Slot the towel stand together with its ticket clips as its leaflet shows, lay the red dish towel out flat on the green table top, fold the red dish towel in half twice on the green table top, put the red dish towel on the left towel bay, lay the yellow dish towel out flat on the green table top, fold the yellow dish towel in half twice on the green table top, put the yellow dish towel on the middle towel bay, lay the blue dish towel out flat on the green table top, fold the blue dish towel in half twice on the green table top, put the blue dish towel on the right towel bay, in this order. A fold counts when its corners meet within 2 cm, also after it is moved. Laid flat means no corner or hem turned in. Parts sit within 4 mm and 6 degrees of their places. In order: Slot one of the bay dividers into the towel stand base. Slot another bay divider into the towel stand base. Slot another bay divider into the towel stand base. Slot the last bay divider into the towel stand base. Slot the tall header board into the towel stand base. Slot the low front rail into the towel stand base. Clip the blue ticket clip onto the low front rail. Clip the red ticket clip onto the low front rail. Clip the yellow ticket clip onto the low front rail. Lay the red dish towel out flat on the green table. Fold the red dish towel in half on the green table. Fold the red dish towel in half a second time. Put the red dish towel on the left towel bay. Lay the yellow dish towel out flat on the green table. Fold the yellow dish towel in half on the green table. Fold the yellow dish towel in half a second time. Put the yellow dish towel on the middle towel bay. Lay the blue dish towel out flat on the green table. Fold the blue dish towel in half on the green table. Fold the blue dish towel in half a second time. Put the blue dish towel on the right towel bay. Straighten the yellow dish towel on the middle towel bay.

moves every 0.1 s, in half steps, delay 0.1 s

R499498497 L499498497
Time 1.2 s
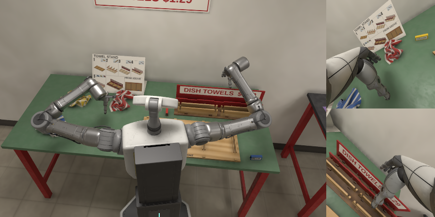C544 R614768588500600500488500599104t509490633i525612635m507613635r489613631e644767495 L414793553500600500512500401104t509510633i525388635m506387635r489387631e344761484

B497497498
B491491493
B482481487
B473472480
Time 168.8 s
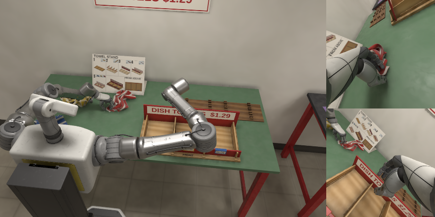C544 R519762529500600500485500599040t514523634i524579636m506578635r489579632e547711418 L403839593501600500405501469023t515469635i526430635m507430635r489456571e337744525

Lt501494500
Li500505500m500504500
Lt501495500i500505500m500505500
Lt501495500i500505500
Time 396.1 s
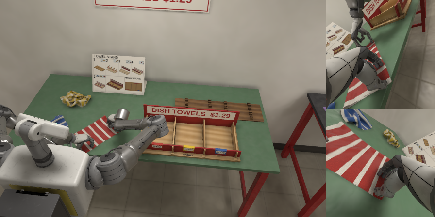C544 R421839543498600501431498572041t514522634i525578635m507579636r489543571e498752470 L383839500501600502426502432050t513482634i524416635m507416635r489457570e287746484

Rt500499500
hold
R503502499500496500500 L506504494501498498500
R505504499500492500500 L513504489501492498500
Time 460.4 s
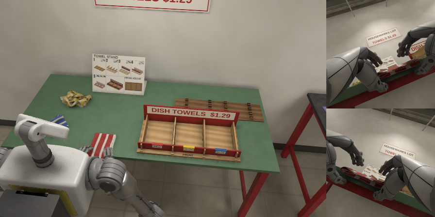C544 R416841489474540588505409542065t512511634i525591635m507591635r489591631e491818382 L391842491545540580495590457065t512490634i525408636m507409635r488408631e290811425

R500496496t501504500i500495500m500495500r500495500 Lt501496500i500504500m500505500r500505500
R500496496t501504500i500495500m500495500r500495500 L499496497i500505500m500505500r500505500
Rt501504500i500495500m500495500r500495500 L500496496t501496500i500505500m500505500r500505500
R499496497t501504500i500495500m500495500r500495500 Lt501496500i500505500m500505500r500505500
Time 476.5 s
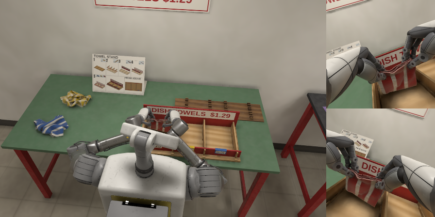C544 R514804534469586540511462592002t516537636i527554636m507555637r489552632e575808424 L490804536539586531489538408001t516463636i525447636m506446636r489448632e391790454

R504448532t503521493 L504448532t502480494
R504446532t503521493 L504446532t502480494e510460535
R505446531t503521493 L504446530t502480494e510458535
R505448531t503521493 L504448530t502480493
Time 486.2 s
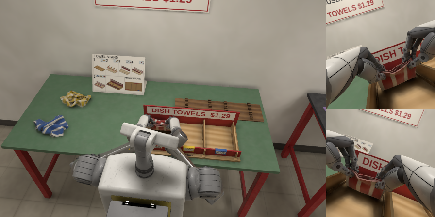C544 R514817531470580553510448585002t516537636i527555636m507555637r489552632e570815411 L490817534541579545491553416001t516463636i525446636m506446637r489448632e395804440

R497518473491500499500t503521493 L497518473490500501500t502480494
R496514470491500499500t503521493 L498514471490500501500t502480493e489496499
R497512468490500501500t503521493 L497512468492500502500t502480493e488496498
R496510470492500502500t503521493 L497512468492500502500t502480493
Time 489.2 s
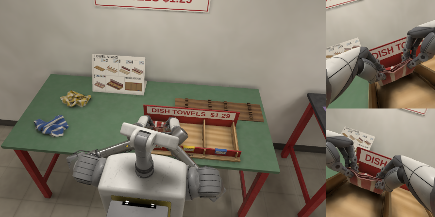C544 R513814526469586540510461592002t516537636i527554636m507555637r489552632e573813415 L489814529540586532489539408001t516463636i525446636m506446636r489448632e391797446

R504466525499500502500t503521493e509476540 L504468525498500499500t502480493
R504468525t503521493 L504468525t502480493
R504468525t503521493 L504468525t502480493
R503470523t503521493 L502470524t502480494
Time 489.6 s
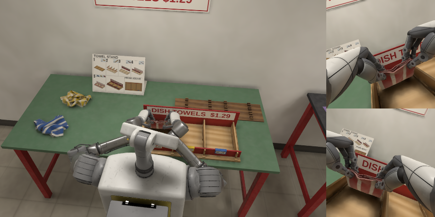C544 R514807532468586539511462592002t516537636i527554636m507555637r489552632e574809422 L490807535540586531489538408001t516463636i525446636m506446636r489448632e392792452

R504472521498500499500t503521493 L503472523499500502500t502480494
R502476520t503521493 L502476520t502480494
R502478517t503521493 L502478517t502480494
R502484513t503521493 L502484513t502480494
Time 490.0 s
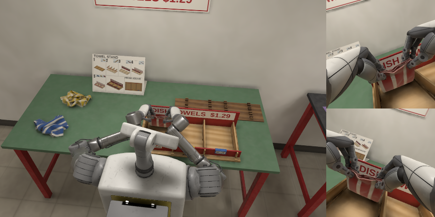C544 R514802538468587539510463592002t516537636i527554636m507555637r489552632e574805429 L490802540540587530489537408001t516463636i525446636m506446636r489448632e393788457

R503488506t503521493 L501488505t502480494
R502494501t503521493 L502492501t502480494
Rt503521493 L501496498t502480493
Rt503521493 Lt502480493
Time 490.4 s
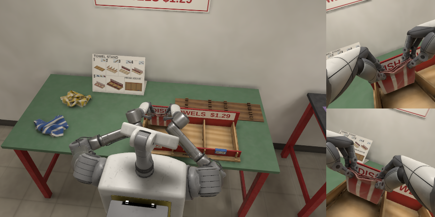C544 R515799540468587539510463592002t516537636i527554636m507555637r489552632e574803431 L490800542540587530489537408001t516463636i525446636m506446637r489448632e394787459

Rt503521493 Lt502480493
Rt503521493 Lt502480494
Rt503521493 Lt502480494
R500502493t503521493 L500502493t502480494
R500506488t503521493 L500506488t502480494
R498512480t503521493 L498512480t502480494
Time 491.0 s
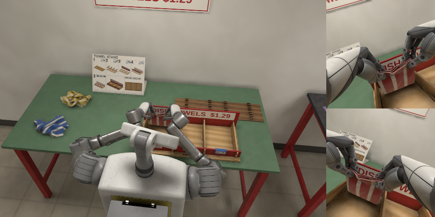C544 R515800539468587539510463592002t516537636i527554636m507555637r489552632e574803430 L490800542540587530489537408001t516463636i525446636m506446636r489448632e394787458

R496518475t503521493 L496518475t502480494
R496522470t503521493 L496524470503498499500t502480493
R497526468t503521493 L497524468t502480493e494520478
R496528470502498501500t503521493 L497526468t502480493
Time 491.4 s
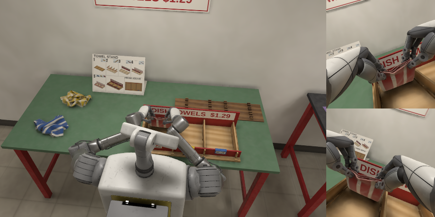C544 R514803536468587539510463592002t516537636i527554636m507555637r489552632e574807426 L490803538540587530489537408001t516463636i525446636m506446637r489448632e393791454

R495528472t503521493 L498528471t502480494
R498528471t503521493 L498532471t502480494
R498528471503500499500t503521493 L497530473t502480494
R498530471t503521493 L497528473503500499500t502480494
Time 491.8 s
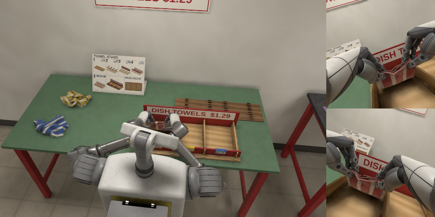C544 R513810529468586539510462592002t516537636i527554636m507555637r489552632e574811419 L489810531540586532490538408001t516463636i525446636m506446636r489448632e391795449

R497530473t503521493e500512472 L498528471t502480494
R498528476t503521493e501510475 L499528474t502480494
R498528476t503521493e499510474 L498528476t502480493
R498526476t503521493e496512475 L500526477t502480493
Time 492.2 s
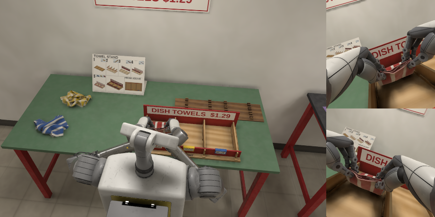C544 R513817523468586540510461591002t516537636i527554636m507555637r489552632e574814411 L489817526540586533490539409001t516463636i525446636m506446637r489448632e391800442

R500526477t503521493e496510475 L499524478t502480493
R499522478t503521493e497510477 L499524478t502480494
R498522480t503521493e498508480 L499522478t502480494
R500518484t503521493 L498518483t502480494
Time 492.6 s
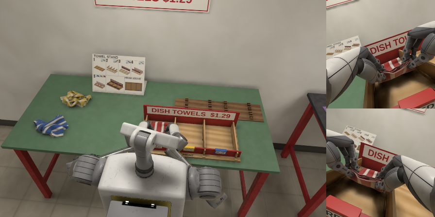C544 R513822519468586540510461591002t516537636i527554636m507555637r489552632e573817405 L488822522540586533490539409001t516463636i525446636m506446636r489448632e390803437

R500512488t503521493 L500512488t502480494
Rt503521493 Lt502480494
Rt503521493 Lt502480494
R501498498t503521493 Lt502480494
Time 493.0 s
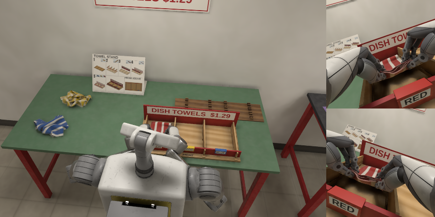C544 R512825517468586540510461591002t516537636i527554636m507555637r489552632e573818403 L488825519540586533490539409001t516463636i525446636m506446637r489448632e390805435

Rt503521493 Lt502480493
Rt503521493i496489496 Lt502480493
Rt501513496i498497499m500499498r500507501 Lt501488496i499503499m500500499r500494501
Rt499496498i499514501m500512500r500517501 Lt499504498i501486501m501490498r500483501
Rt497483499i501525501m500526499r500528500 Lt497517499i501477501m500476501r500472500
Rt497479499i500528499r500526499 Lt497521499i501473500m500472500r500478500
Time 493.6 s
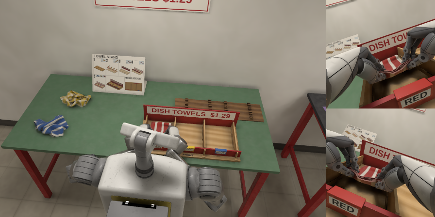C544 R512825516468586540510461592004t516537635i526557636m507558637r489558632e573818403 L488825519540586533490539409002t516462635i526444636m506443636r489442632e390805435

Ri499519498m499514498 Li498484499m500481500r500489499
Rt499494500m500508499 Lt499507500i498490499m500491499r500492499
Rt500499500i499502500 Li499496499m500498499
Rm500503500
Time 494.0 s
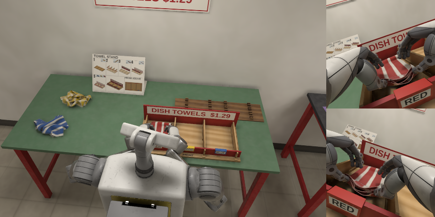C544 R512825516468586540510461592048t513518634i525583635m506581635r489584632e573818403 L488825519540586533490539409048t513482634i525419636m507417636r489420632e390805435

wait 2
L499498497
R499496497 L499496497
R499496497500502500500
R499496497 L499496497
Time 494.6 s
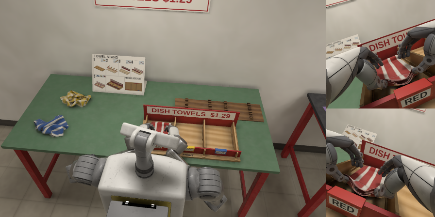C544 R512825516468586540510461592050t513518634i525584636m506584635r489584632e573818403 L488825519540586533490539409050t513483635i525416635m506416635r489416631e390805435

R502496497 L499496497
R500494496 L500494496500502500500
R501492494 L501490494
R500488493 L500488493
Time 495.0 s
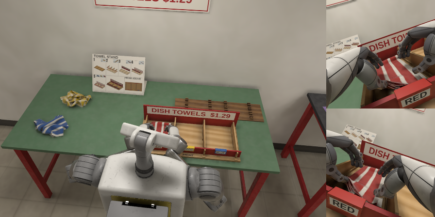C544 R512824516468586540511461591050t513518634i525584636m506584635r489584632e572818402 L488824519540586532489539409050t513483635i525416635m506416635r489416631e390804435

R499486490 L499486490
R498484487 L498484487
R499482486 L498482487
R499482486 L498482487e493492508
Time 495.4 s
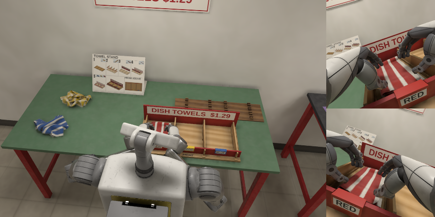C544 R512821514468586540511461591050t513518634i525584636m506584635r489584632e573818402 L488822517540586532489539409050t513483635i525416635m506416635r489416631e389804435

R501480487 L498478487
R501474487 L496474486
R503468486 L495468485
R505462482 L492464486
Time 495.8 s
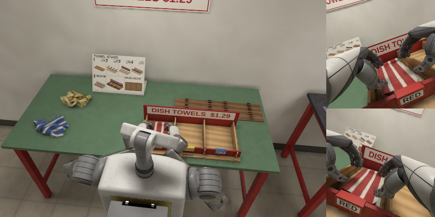C544 R512817512468586540511461591050t513518634i525584636m506584635r489584632e573818402 L487817514540586532489539409050t513483635i525416635m506416635r489416631e387803436

R505460482 L490460485
R506464485e515492511 L490462485
R506472490e513492510 L493470489
R505480491e508494507 L497480494
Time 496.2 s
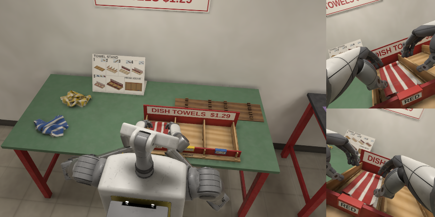C544 R514809508468586540511461591050t513518634i525584636m506584635r489584632e575817403 L485809512540586532489539409050t513483635i525416635m506416635r489416631e385800437

R501488494 L498490496
hold
hold
L501498498
hold
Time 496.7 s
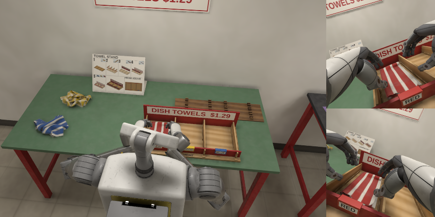C544 R514808508468586540511461591050t513518634i525584636m506584635r489584632e576816404 L485808511540586532489539409050t513483635i525416635m506416635r489416631e384799437

hold
R514496496 L509498501498498503500t500502499i500498500m500498500r500498500
R532492493501500498500 L519498506493498508500t499505499i500494500m500494500r500494500
R555486488 L534498513489496512500t499508499i500491500m500491500r500491500e543484554
R574482483501502498500 L548498516486494517500t498510500i500489500m500489500r500489500
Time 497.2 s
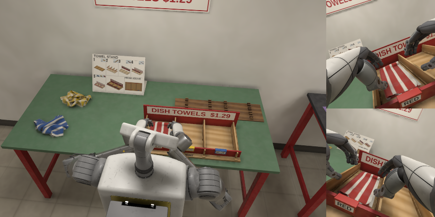C544 R518807507469586541510461591050t513518634i525584636m506584635r489584632e579816403 L487808513537588530489536407056t513485634i525413635m506413635r488412631e386799440

R582482482499502497500 L559504518482494520500t498511500i500489500m500489500r500489500
R581482484e568472477 L563510520478494522500t498512500i500489500m500489500r500489500
R575482485499500497500 L565520523476494521500t498511500i500489500m500489500r500489500
R570484487500502496500 L566528526475494520500t498511500i500491500m500489500r500490500
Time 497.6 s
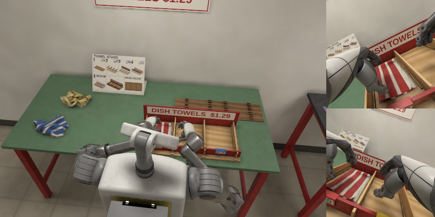C544 R536803504471587541511461591050t513518634i525584636m506584635r489584632e592811398 L499810517523596517490520403084t510499634i525399635m507399635r488398631e402795454

R564486488 L564532525475494520500t499509499i500492500m500490500r500492500
R558486492499502497500 L558532524477494519500i500495500r500494500e593470539
R543488493 L545532519483496513500i500497500e570476526
R526492494 L529532514489496507500
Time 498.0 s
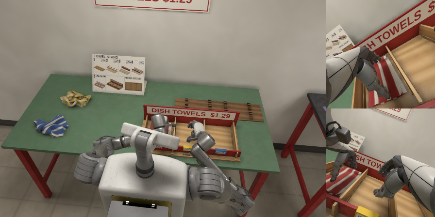C544 R549800503473587541511461591050t513518634i525584636m506584635r489584632e603806393 L512818522508600499493500400104t509509633i525388635m507388635r488388632e423790464

R512496495501500498500 L513532510
L505530507
L501530505
L501532505
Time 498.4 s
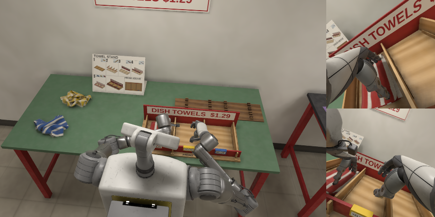C544 R552800502474587541511460591050t513518634i525584636m506584635r489584632e606804391 L515825524506600496494496400104t509510633i525388635m507387635r488387632e430789465

R498498499 L501530505
L500526507
L501516510
L501508510
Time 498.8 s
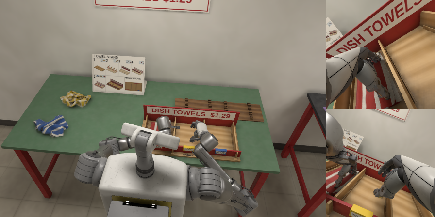C544 R552800502474587541511460591050t513518634i525584636m506584635r489584632e606804391 L516832526506600496494496400104t509510633i525388635m507387635r488387632e431791464

R499498497 L500502512
L499500513
L500500516
L501500514
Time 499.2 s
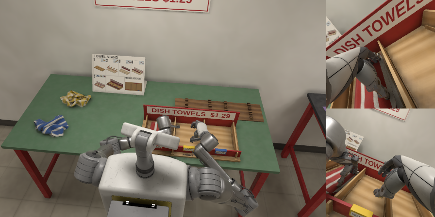C544 R553800502474587541511460591050t513518634i525584636m506584635r489584632e606804391 L516833529506600496494496400104t509510633i525388635m507387635r488387632e432790464

L499500513
L499500513
R499496497 L500500512
L500500512e507488508
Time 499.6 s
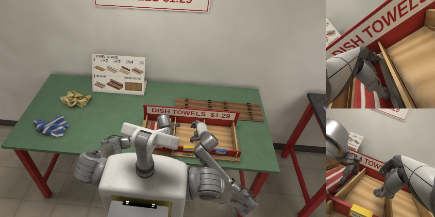C544 R553800502474587541511460591050t513518634i525584636m506584635r489584632e606804391 L517833533506600496494496400104t509510633i525388635m507387635r488387632e434789465

R498498499 L499500511
L499502511
R498498499
L500500504
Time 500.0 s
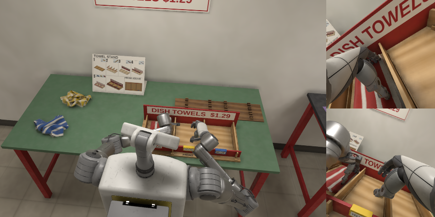C544 R553800502474587541511460591050t513518634i525584636m506584635r489584632e606804390 L517834535506600496494496400104t509510633i525388635m507388635r488387632e434788466

L499500502
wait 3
Lm500499500
R497498498
hold
R497498498
hold
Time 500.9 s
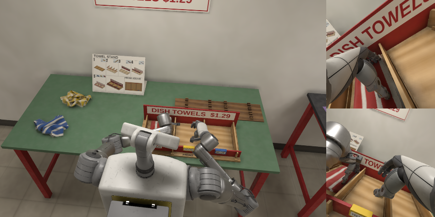C544 R553800502474587541511460591050t513518634i525584636m506584635r489584632e606804390 L517834536507600496494497400104t509510633i525388635m507388635r488387632e435787466

Lm500498500
hold
L498496499
L498492499
L498484496
L498476496
L495472493502498501500m500501500
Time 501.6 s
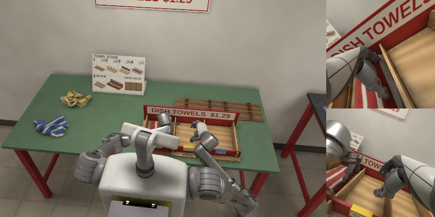C544 R553800502474587541511460591050t513518634i525584636m506584635r489584632e606804390 L517832536506600496494496400104t509510633i525388635m507386635r488387632e435787467

L493474489504496500500
L486480480511490501500
L476486473515484502500
R497498498 L472490468518480501500
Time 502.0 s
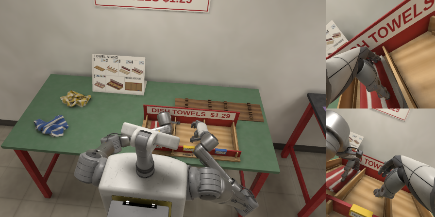C544 R553800502474587541511460591050t513518634i525584636m506584635r489584632e606804390 L516827534506600500498501400104t509510633i525388635m507387635r488387632e433788466

L475492467518480501500
L481494473515484502500e493514489
L487496483510490503500
L492498491503494502500
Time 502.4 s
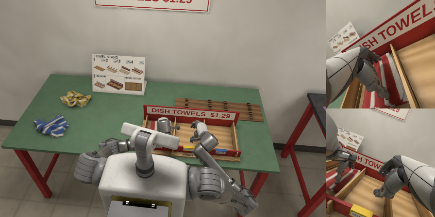C544 R552800502474587541511460591050t513518634i525584636m506584635r489584632e606804390 L511825528504599514511513402104t509510633i525388635m507387635r488387632e430793462

L496500495
L497500498500500500500
L498498499
hold
L502500501501500498500
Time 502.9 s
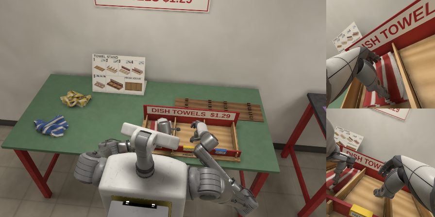C544 R553800502474587541511460591050t513518634i525584636m506584635r489584632e606804391 L510826527503599516514515402104t509510633i525388635m507387635r488387632e430793462

L505504503
L510508506500500496500
L516510509501500494500
L517510510502500492500
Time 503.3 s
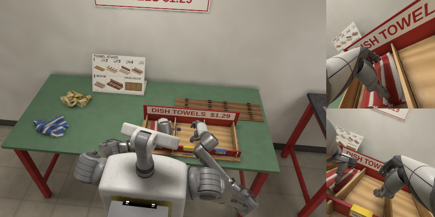C544 R553800502474587541511460591050t513518634i525584636m506584635r489584632e606804391 L512827528505599516514515402104t509510633i525388635m507387635r488387632e431793462

L517510507502500492500
L512508502
L509506496
L507504492501500498500
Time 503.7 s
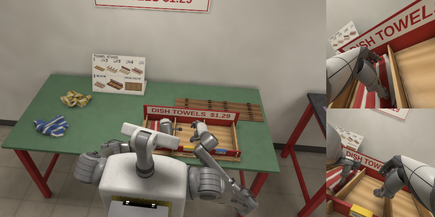C544 R553800502474587541511460591050t513518634i525584636m506584635r489584632e606804391 L515829530509598517515516402104t509510633i525388635m507387635r488387632e433794461

L503504490
L503504490
L503502490
L501502489
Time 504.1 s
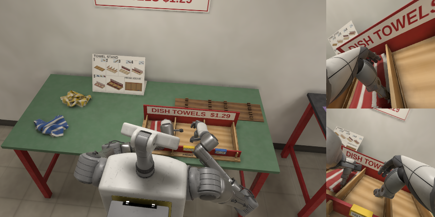C544 R553800502474587541511460591050t513518634i525584636m506584635r489584632e606804391 L517831529509598517515516402104t509510633i525388635m507387635r488387632e434795460

L501500489
L501500489
L501500491
L500502493
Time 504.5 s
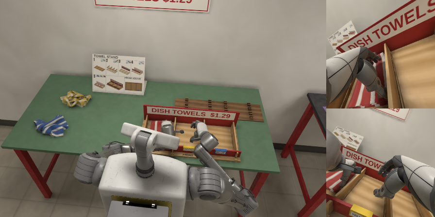C544 R553800502474587541511460591050t513518634i525584636m506584635r489584632e606804391 L518831527509598517515516402104t509510633i525388635m507387635r488387632e435796459

L501502494
L500502496
L498502496
hold
